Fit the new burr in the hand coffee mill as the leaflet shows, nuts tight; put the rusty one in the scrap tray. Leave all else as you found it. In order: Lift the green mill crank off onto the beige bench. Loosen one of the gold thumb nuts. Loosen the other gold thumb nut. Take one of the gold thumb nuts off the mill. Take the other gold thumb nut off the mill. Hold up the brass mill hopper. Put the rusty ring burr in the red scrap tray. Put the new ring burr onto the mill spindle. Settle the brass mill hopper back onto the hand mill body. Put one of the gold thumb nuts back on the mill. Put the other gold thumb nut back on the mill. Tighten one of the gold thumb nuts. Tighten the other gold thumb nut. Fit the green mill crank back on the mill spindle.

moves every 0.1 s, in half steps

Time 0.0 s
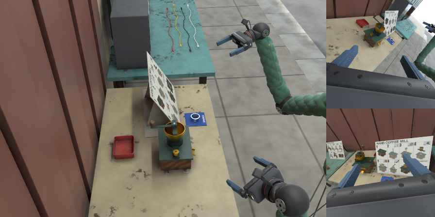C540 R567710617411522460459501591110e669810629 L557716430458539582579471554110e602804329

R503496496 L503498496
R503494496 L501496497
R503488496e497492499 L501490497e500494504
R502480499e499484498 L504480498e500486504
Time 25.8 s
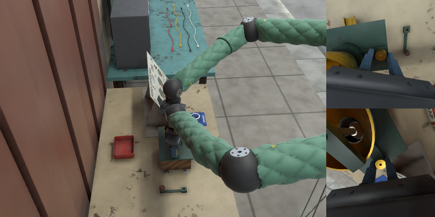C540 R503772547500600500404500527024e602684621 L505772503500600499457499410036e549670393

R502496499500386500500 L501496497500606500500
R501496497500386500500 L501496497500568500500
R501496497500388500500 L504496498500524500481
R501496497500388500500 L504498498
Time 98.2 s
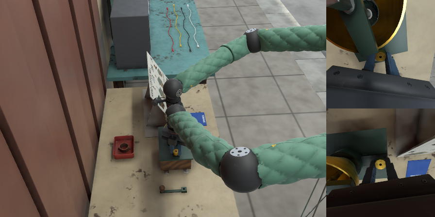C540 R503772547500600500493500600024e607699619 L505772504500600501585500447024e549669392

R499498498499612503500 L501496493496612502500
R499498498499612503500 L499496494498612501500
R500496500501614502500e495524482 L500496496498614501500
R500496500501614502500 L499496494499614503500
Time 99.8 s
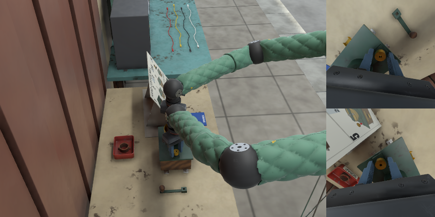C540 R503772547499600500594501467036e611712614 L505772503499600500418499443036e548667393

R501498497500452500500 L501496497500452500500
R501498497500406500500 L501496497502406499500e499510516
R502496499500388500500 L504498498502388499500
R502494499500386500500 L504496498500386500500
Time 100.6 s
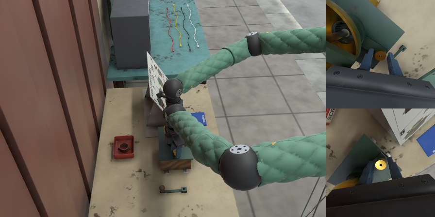C540 R503772547499600500541500591036e608703618 L505772503499600500550500414036e549668393

R504498498502388499500 L501498497500388500500
R502494499502386499500 L502496499502386499500
R502496499500388500500 L504496498503388501500e500512513
R502496499500386500500 L504498498501386502500
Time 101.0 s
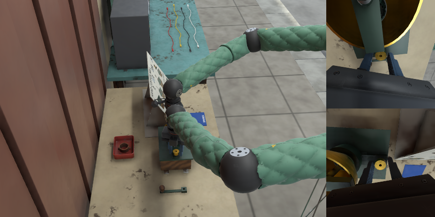C540 R503772547500600500459500591036e607698619 L505772503500600500598500480036e549669392

R504496498500388500500 L502496499501388502500
R501496497500388500500 L504498498500388500500
R501496497500386500500e479480490 L503496496500386500500
R503496496500388500500 L502496499501388502500
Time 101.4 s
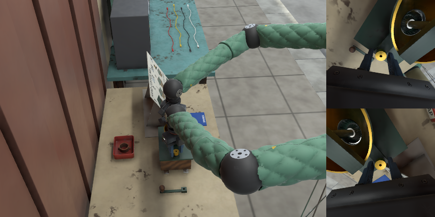C540 R503772547500600500405500531036e605693620 L505772503500600500581500559036e549671392

R501494497501386502500 L501496497501386502500
R503496496500386500500 L504496498501388502500
R502496499502388499500 L504496498500386500500
R504496498502388499500 L502498499502386499500e503520514
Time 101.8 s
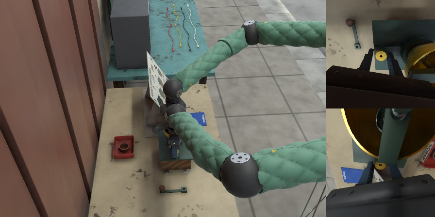C540 R503772547500600500414500450036e604689621 L505772503500600500509500600036e550673391

R504496498500388500500 L501498497503388501500
R501496497500388500500 L501496497501390502500
R502498499500386500500 L504496498500386500500
R501496497500386500500 L502496499500384500500
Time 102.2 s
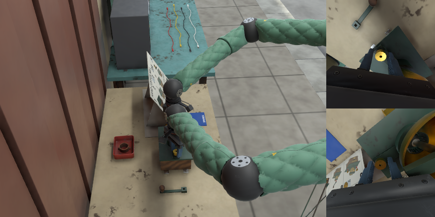C540 R503772547500600500480499402036e603686621 L505772503500600500433500574036e550675391

R502496499503386501500 L503498496500386500500e503520514
R503496496503396501500 L503498496500396500500
R503496496500432500500 L501496497501434502500
L502498499501474502500
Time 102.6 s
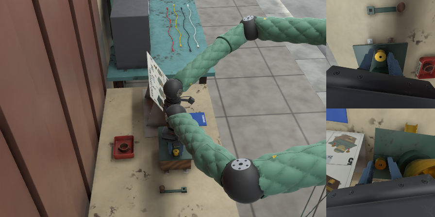C540 R503772547499600500539500408036e602683621 L505772503499600500403499523036e551677390

R502496499
hold
R502496499500500500476 L503496496500502500476
hold
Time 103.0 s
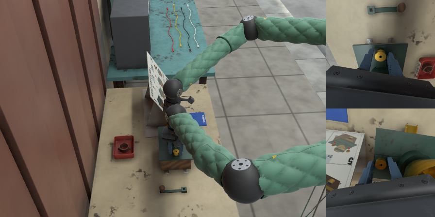C540 R503772547500600500539500408030e602683621 L505772503499600500403499523036e551677390

L501496497500500500500
L502496499
hold
hold
R502496499502508499500 L502496499500508500500
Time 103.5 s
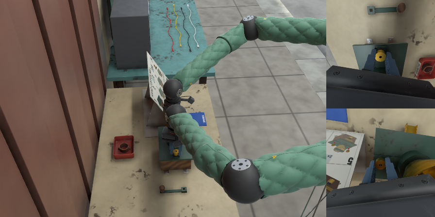C540 R503772547500600499539500408024e602683621 L505772503499600500403499522024e551677390

R502496499500546500500 L502496499500546500500
R502496499500588500500 L502496499500588500500
R502496499500608500500 L504496498500608500500
R502496499500614500500 L504496498500614500500e496496520
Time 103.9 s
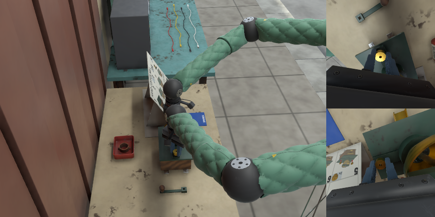C540 R503772547500600500486500401024e603685621 L505772503499600500428499569024e550676390

R502496499500614500500 L504496498497612499500
R502496499500616500500 L504496498497614499500
R502496499500614500500e490516485 L505496497497614499500
R501496497500614500500 L504496496498616501500
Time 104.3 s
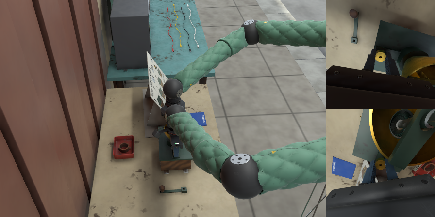C540 R503772547500600500417500444024e604688621 L505772503499600500503500600024e550673391

R501496497500612500500 L504496496498614501500
R501496497498614501500 L504496496497614499500
R502496499498614501500 L504496496498612501500e497496521
R502496499498614501500 L504496494498614501500
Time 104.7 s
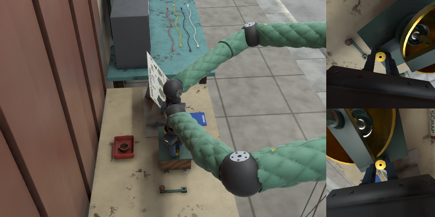C540 R503772547500600500403500524024e605692620 L505772504500600501576500564024e549671392

R501496497498612501500 L504496494498614501500
R501496497500614500500 L504496494496614502500
R501496497500614500500 L503496492496614502500
R501496497498614501500 L501496493498614501500
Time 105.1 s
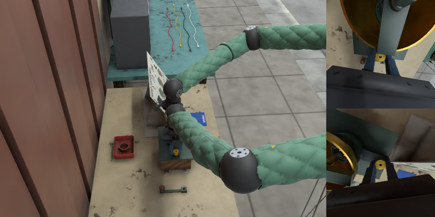C540 R503772547500600500453500588024e606696619 L505772504500600501599500486024e549670392

R501496497498612501500 L501496493498612501500
R500496500500612500500 L501496493498610501500
R500496500498612501500 L501496493498612501500e498500519
R499496498499614503500 L499496494498614501500
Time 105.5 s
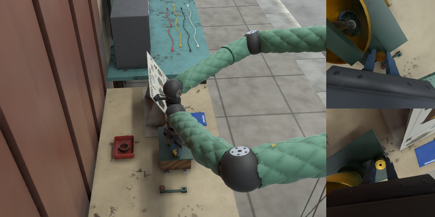C540 R503772547500600500533500594024e608701618 L505772504500600501556500417024e549669393

R500496500501614502500 L499496494499614503500
R499496498499612503500 L499496494499612503500
R499496498499616503500 L499496494499614503500
R500496500501616502500 L497496495499614503500
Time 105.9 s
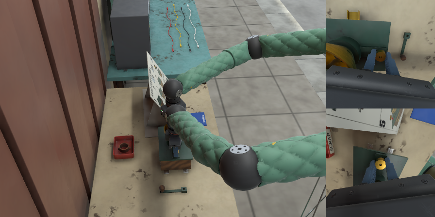C540 R503772547500600500593500537024e610707616 L505772503500600500476500403024e549668393

R502496499501612502500 L498496496499612503500
R502496499499606503500e498526479 L498496496499606503500e496502518
R502496499501568502500 L498496496499568503500
R502496499501526502500 L499496498499526503500
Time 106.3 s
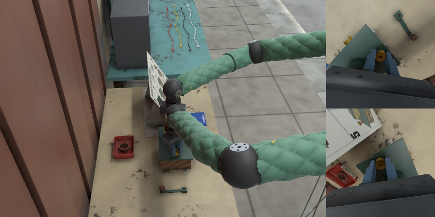C540 R503772547500600500595500469024e611712614 L505772503500600500419500441024e548666394

hold
hold
R502496499501500502512 L499496498499498503512
hold
hold
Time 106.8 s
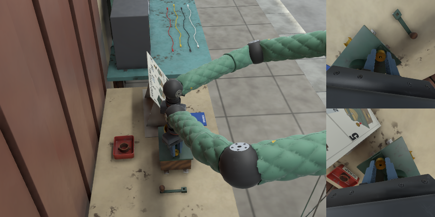C540 R503772547500600500594500467030e611712614 L505772503500600500418500443024e548666394

hold
hold
hold
hold
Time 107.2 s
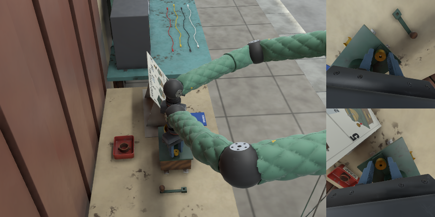C540 R503772547499600500594501467036e611712615 L505772503500600500418500443036e548666394

hold
R503496496500492500500 L503496496500492500500
R501494497500452500500 L503496496500454500500
R502494499500412500500 L503496496501412502500
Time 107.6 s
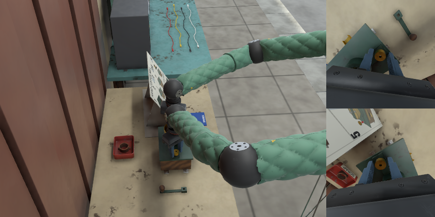C540 R503772547499600500598501480036e611711615 L505772503500600499426499432036e548666394

R502496499500390500500 L502496499501390502500
R502496499500388500500 L502498499503388501500
R501496497500386500500 L501498497502386499500e502518513
R503496496503386501500 L503498496500384500500
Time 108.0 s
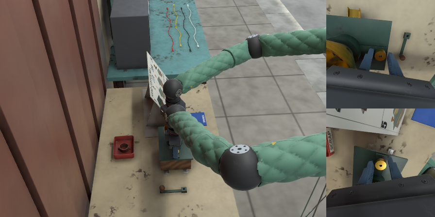C540 R503772547500600500580500559036e609705617 L505772503500600500501500400036e549668393

R503496496501388502500 L504496498501388502500
R502496499500388500500 L504498498501388502500
R502496499500386500500 L503496496502386499500e500516513
R501496497500386500500 L504496498502386499500
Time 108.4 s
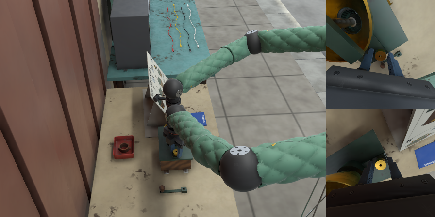C540 R503772547499600500511500599036e607700619 L505772503500600500574500433036e549669393

R502496499502386499500 L501496497501386502500
R502494499500388500500 L502496499501388502500
R504496498500388500500 L504496498500388500500
R503494496501386502500 L504498498500386500500
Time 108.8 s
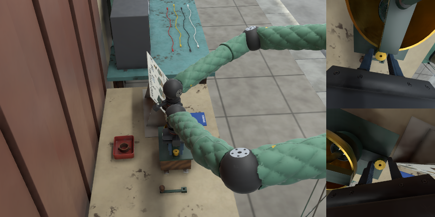C540 R503772547500600500432500574036e606695620 L505772503500600500599500511036e549670392

R503496496500388500500 L502498499501390502500
R501496497500386500500 L501496497501386502500e502516513
R501496497500390500500 L501496497501388502500
R504498498502388499500 L504496498500388500500
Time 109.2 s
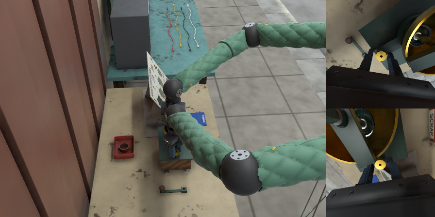C540 R503772547500600500400500499036e605691620 L505772503499600500558501581036e549672392

R502496499500388500500 L504498498502388499500
R501494497500384500500e481482489 L504498498501384502500e502518513
R504496498501388502500 L502496499501388502500
R501496497501388502500 L502494499501388502500
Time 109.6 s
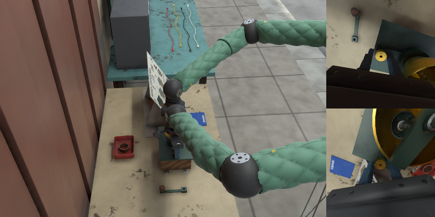C540 R503772547499600500433499426036e603687621 L505772503499600500479500598036e550674391

R504498498502388499500 L503498496500388500500
R501494497502388499500 L501498497500388500500
R502496499502386499500 L501498497502384499500e503520514
R502498499500396500500 L504496498503396501500
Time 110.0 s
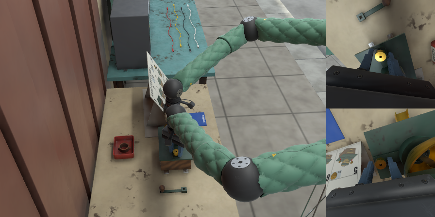C540 R503772547500600500510500401036e602684621 L505772503500600500413500549036e550676391

R503496496500434500500 L504496498501434502500
R504496498500474500500
L501496497500496500500
R502496499
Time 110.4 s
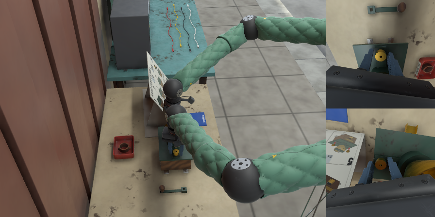C540 R503772547500600500539500408036e602683621 L505772503499600500402499522036e550677390

hold
R501496497500500500476 L501498497500502500476
hold
L504496498500500500500
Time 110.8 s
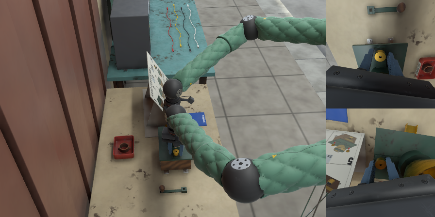C540 R503772547500600499539500408025e602683621 L505772503500600500403500523030e550677390

hold
hold
hold
R502496499503508501500 L502496499500508500500
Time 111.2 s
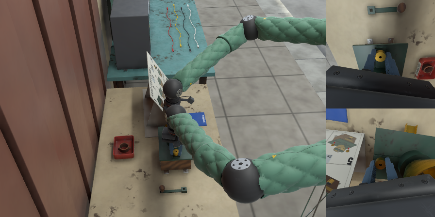C540 R503772547500600499539500408024e602683621 L505772503500600500403500523024e550677390

R502496499501548502500 L502496499500546500500
R502496499500588500500 L502496499500588500500
R502496499500610500500 L504496498500610500500
R502496499500614500500 L504496498500614500500
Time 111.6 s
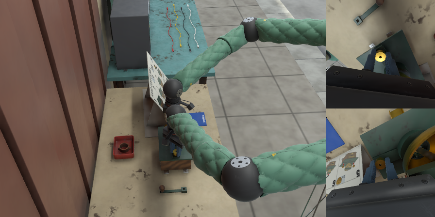C540 R503772547499600500476500403024e603685621 L505772503500600500436500576024e550676391

R504496498500612500500 L504496498498612501500
R504496498500612500500 L505496497498612501500e496492522
R504496498500616500500e492520484 L505496497498616501500
R501496497500614500500 L504496496498614501500
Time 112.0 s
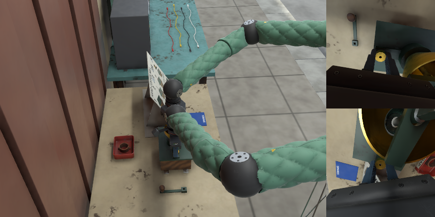C540 R503772547499600500412500453024e604688621 L505772503499600501513500599024e549673391

R501496497500612500500 L504496496498612501500
R501496497498614501500 L504496496498614501500
R501496497498614501500 L504496496498616501500
R501496497498612501500 L504496494498614501500
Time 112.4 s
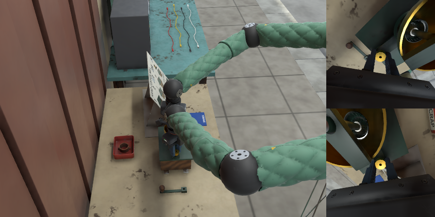C540 R503772547500600500406500534024e605692620 L505772504500600501583500555024e549671392

R501496497498614501500 L504496494498614501500
R501496497498612501500 L504496494498610501500
R501496497498612501500 L503496492496612502500
R501496497498616501500 L503496492496614502500
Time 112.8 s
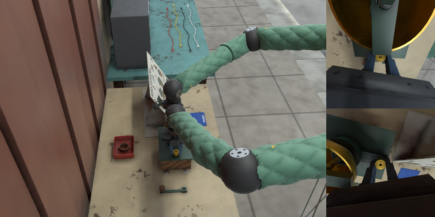C540 R503772547500600500462500593024e606697619 L505772504500600501597500476024e549670392

R499496498498612501500e495522485 L501496493498612501500e499498521
R499496498499614503500 L501496493498614501500
R499496498499614503500 L501496493498614501500
R499496498499614503500 L499496494498614501500
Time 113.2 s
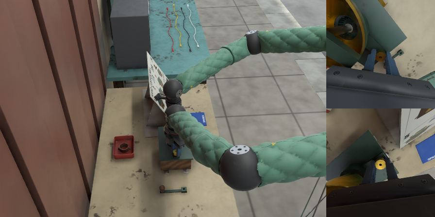C540 R503772547500600500544500590024e607701618 L505772504500600500547500412024e549668393

R499496498499614503500 L499496494499614503500
R500496500499612503500 L499496494499612503500
R500496500499612503500 L497496495499612503500
R500496500499616503500 L497496495499614503500
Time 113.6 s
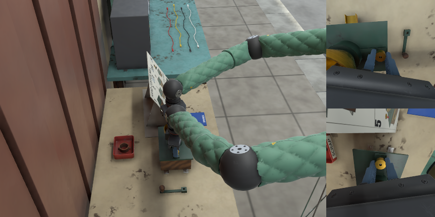C540 R503772547500600500596500527024e609707616 L505772503500600500465500406024e549668393

R500496500499612503500 L498496496499612503500e498502519
R500496500501604502500 L498496496499604503500
R502496499501568502500 L498496496499566503500
R502496499501526502500 L498496496499524503500
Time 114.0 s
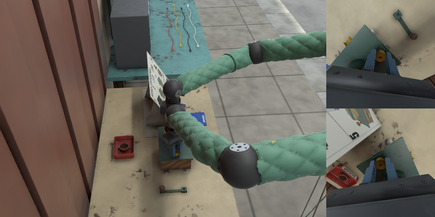C540 R503773547500600500595500468024e611712614 L505772503500600500418500442024e548667394

hold
L499496498
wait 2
R502496499501498502512 L499496498501500502512
hold
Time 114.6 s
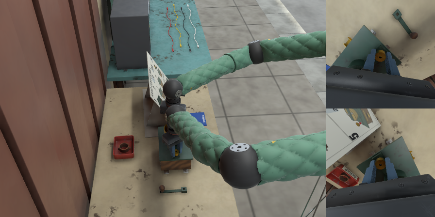C540 R503772547500600500594500467030e611712614 L505772503500600500418500443035e548667394

hold
hold
R503496496500492500500 L503496496498490501500
R503496496500454500500 L503496496500452500500
